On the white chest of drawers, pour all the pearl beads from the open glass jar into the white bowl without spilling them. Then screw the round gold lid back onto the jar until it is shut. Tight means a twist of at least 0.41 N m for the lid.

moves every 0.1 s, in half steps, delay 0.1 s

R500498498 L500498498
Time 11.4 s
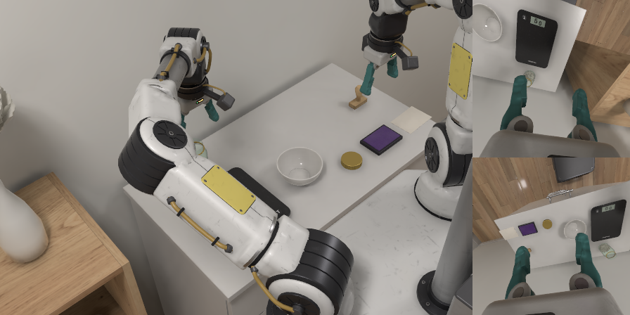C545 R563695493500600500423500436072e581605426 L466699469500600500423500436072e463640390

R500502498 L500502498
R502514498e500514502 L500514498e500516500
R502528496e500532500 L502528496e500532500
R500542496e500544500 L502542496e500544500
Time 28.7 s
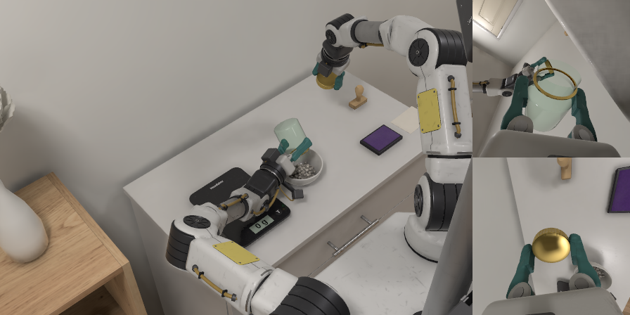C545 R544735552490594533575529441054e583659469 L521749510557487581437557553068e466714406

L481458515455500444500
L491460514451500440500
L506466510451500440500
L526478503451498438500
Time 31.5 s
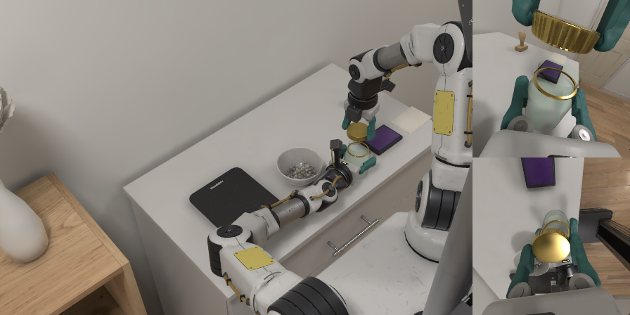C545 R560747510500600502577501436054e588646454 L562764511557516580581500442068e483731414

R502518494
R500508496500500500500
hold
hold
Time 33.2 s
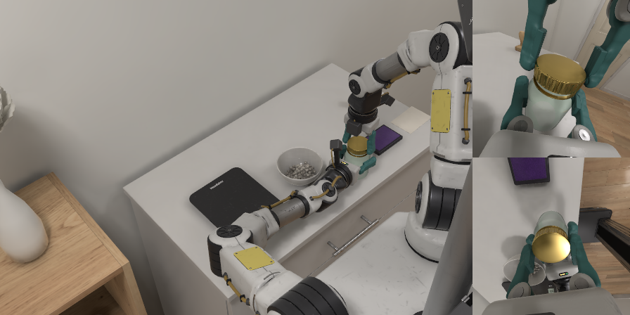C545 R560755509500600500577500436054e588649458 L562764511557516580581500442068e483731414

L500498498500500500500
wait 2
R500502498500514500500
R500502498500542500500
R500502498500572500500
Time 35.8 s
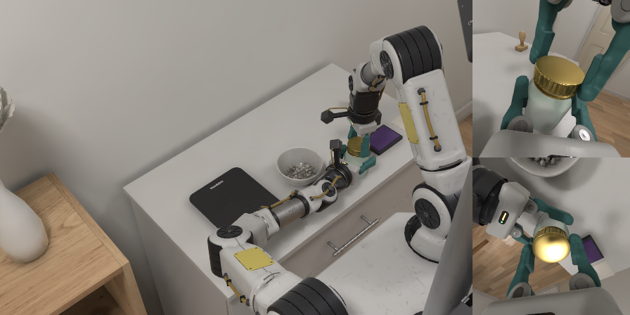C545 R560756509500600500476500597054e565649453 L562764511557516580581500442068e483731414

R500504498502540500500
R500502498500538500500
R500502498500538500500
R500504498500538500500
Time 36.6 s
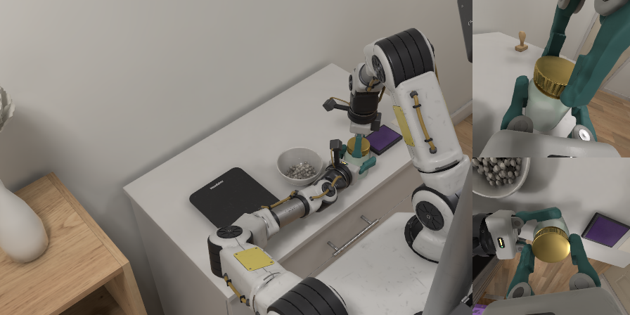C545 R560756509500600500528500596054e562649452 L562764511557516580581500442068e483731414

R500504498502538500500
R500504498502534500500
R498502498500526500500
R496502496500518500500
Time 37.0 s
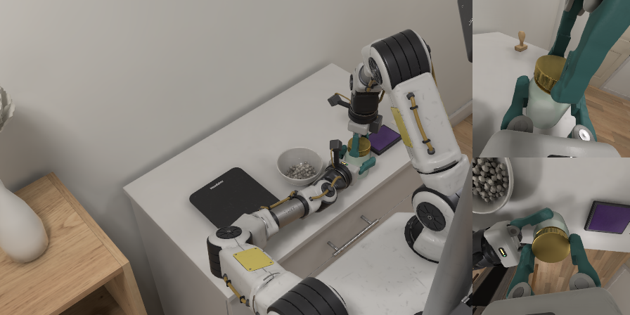C545 R561756509500600500550500587054e560650452 L562764511558516580581500441065e482732413

R496504496500516500500
R496504496500516500500 L502498500
R496504496500516500500
R496504496500516500500
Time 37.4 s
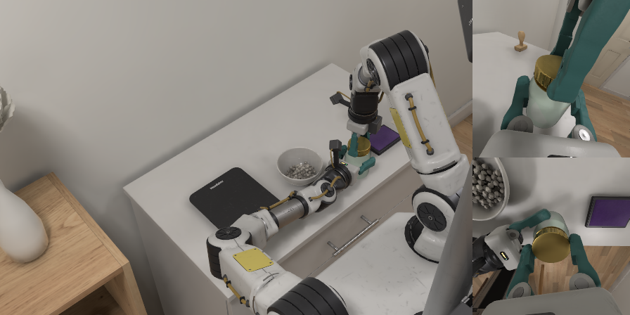C545 R560756509501600500557499582054e560650452 L561764511558516580581500441065e482732413

R498504496500516502500
R498504496500516502500
R500498498500500500500 L500498498500500500500
hold
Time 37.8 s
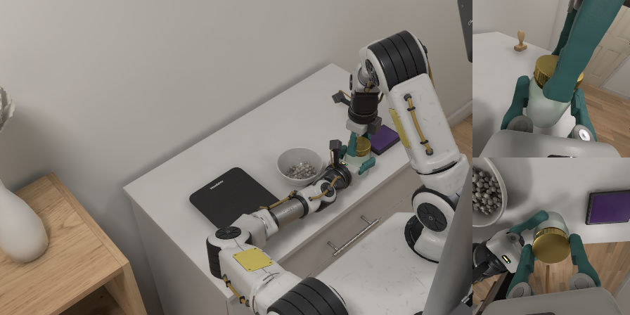C545 R560756509500600501563499577054e559650452 L561764510559516580581500441064e482732413

hold
hold
hold
L500496498500500500500
hold
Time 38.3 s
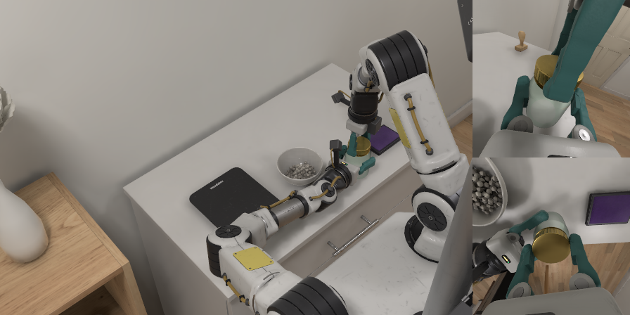C545 R560756509500600501562499579054e559650452 L561764511558516580581500441064e482731413

hold
hold
R500498496500498500518 L500496496500500500510
L500498496
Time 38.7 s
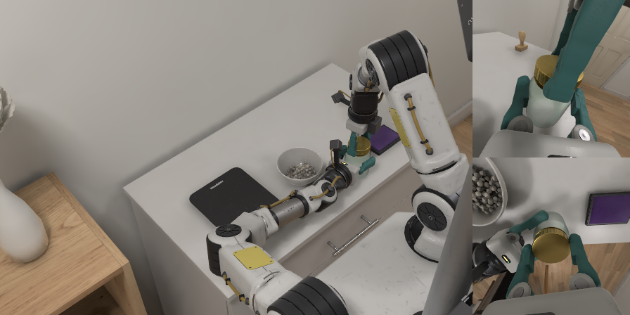C545 R560756509500600501562499579054e559650452 L561764511557516580581500442064e482731414

R500496496
hold
R500494498
R500494498
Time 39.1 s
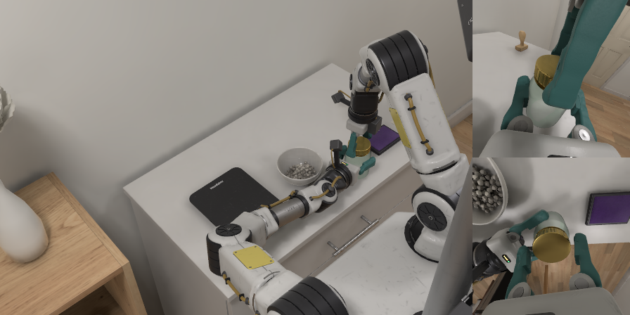C545 R560756509500600500561499579072e559650451 L561764511557516580581500442064e482730414

R500492498 L498498496
R498488498 L492496490500502500500
R502478498 L487492477
R512460499 L474488461
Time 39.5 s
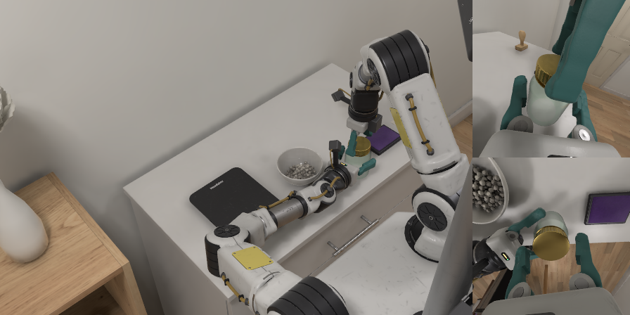C545 R561754509500600500561499579072e560649451 L560764510558516580581500441072e481731413

R528444499 L464482448
R550440504 L457474440
R564448507 L457470438e442476457
R556462509 L466472450e454480462
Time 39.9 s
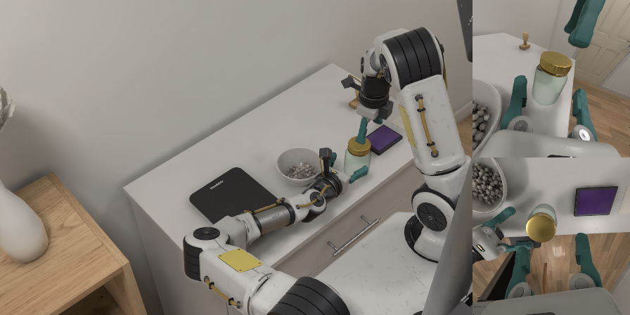C545 R568744510500600501561499579072e564646447 L553760499558516580581500441072e471725408

R540476506 L478478465e469486472
R518488501 L489486483e485490487
R506496498 Le496500496
hold
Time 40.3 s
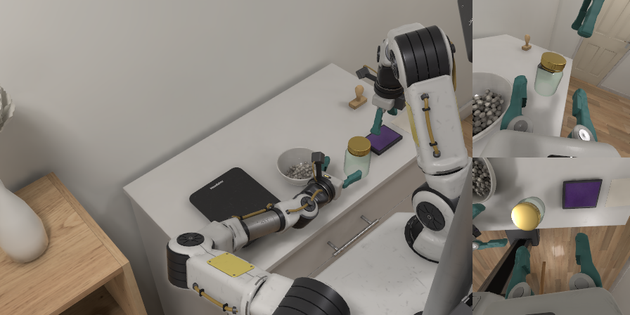C545 R575740512500600500561500579072e567644446 L549757493558516580581500441072e464722403

L500498496
hold
hold
hold
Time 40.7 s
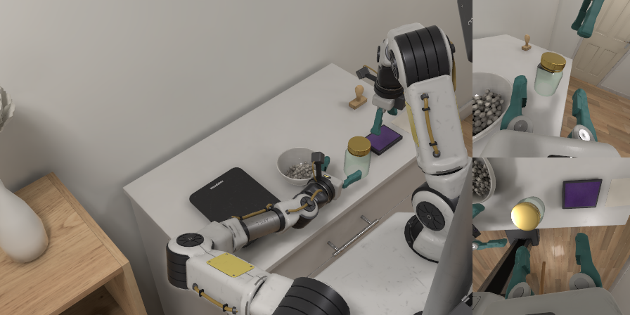C545 R575740512500600500561499579072e567644446 L549757493558516580581500441072e464722402

hold
hold
hold
hold
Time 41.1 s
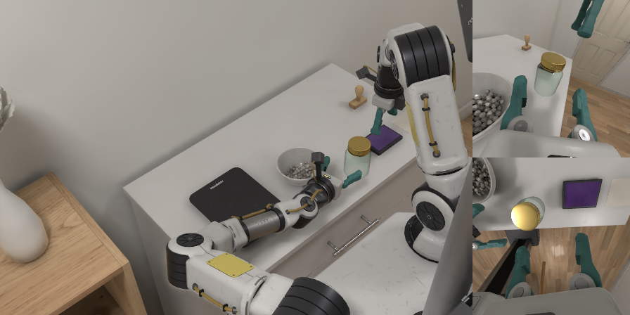C545 R575740512500600500561499579072e567644446 L549757493558516580581500441072e464722402

hold
hold
hold
hold
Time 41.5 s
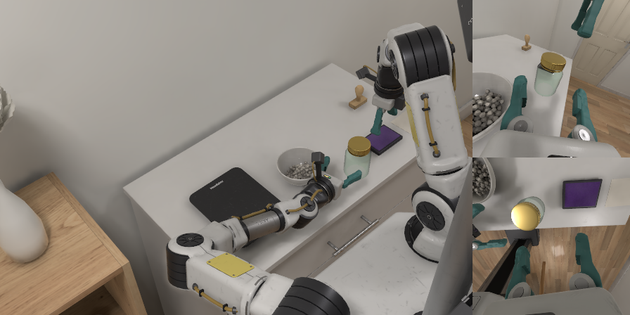C545 R575740512500600500561499579072e567644446 L549757493558516580581500441072e464722402

done
